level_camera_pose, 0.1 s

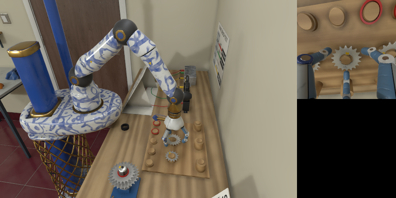R 99 694 693, 0 100 0, 72 0 69, 84, tips 0 -50 146, 43 25 146, -44 25 146. Base. Camera 1553, -2 55 84, 100 3 0
R525674423500600500572500569084t500500500i500500500m500500500 B500500500

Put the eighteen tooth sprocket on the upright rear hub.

R525674423500600500572500569072t500508500i496497500m507496500
